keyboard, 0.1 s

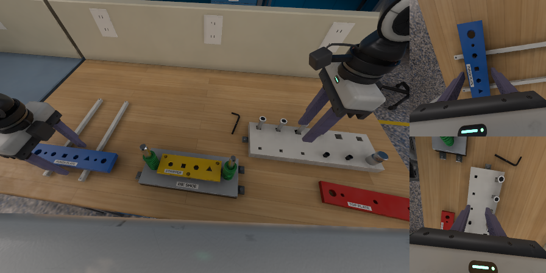R 272 337 249, 0 100 0, 14 0 99, 46. L -398 424 210, 0 100 0, 14 0 99, 80. Camera 450, 0 83 56, 100 0 0

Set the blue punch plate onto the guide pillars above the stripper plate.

L> x40
